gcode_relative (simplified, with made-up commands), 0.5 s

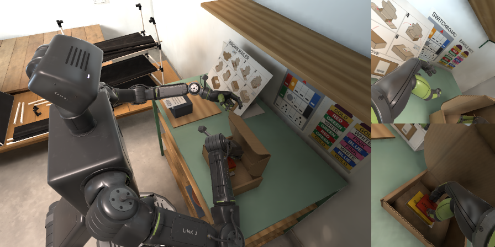R 492 -53 845, 0 -1 -100, 98 20 0, 24, tips 15 27 124, 23 66 125, 6 66 125, -10 40 66, -22 39 60. L 626 124 940, 15 -96 -26, -99 -16 0, 45, tips 15 -17 124, 24 -77 125, 6 -77 125, -10 -40 66, -21 -39 59. Base. Camera 131 -437 1611, 26 62 -74, 92 -40 -1

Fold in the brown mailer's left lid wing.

T2 G91 G1 X-5.2 Y-23.1 Z-4.7 A0.0 B0.0 C0.0 S45.8
